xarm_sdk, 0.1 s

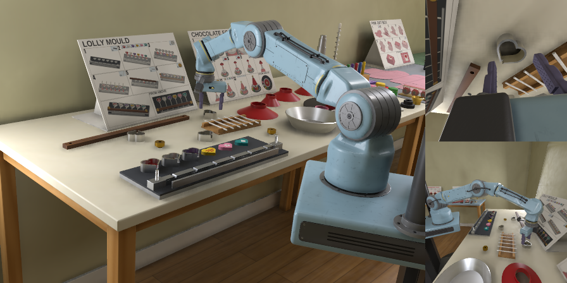R 580 -479 827, 0 0 -100, -95 -30 0, 58. Base. Camera 145 1149 1303, 22 -91 -34, -96 -26 7
arm.set_servo_cartesian([579.5, -479.2, 827.0, -179.8, 0.2, -72.3])
arm.set_gripper_position(682)
base.move(0.0, 0.0, 0.0)

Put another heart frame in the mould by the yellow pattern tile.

arm.set_servo_cartesian([578.2, -479.8, 816.5, -179.8, 0.1, -72.0])
base.move(-0.1, -0.2, 0.0)
